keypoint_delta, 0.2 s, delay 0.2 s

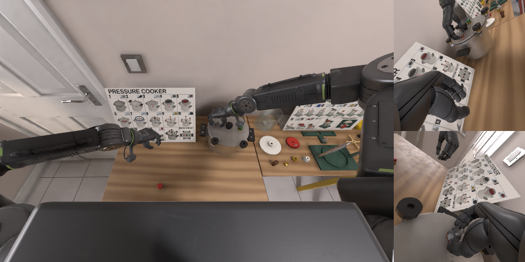R 96 517 360, 2 100 0, -93 2 36, 30, tips 12 18 104, 20 60 105, 5 60 105, -8 34 55, -18 33 49. L -186 525 253, 1 100 0, -71 0 -71, 16, tips 13 -25 105, 20 -54 106, 6 -54 106, -8 -33 56, -18 -33 50. Base. Head 0 58. Camera 677, 0 85 53, 100 0 0

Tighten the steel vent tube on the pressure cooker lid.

R506499499492501540504499461t500503499i500499500m500498500r500500500l500500500 L502499500497501497504501503i500500500m500499500r500500500l500500500 B500500500
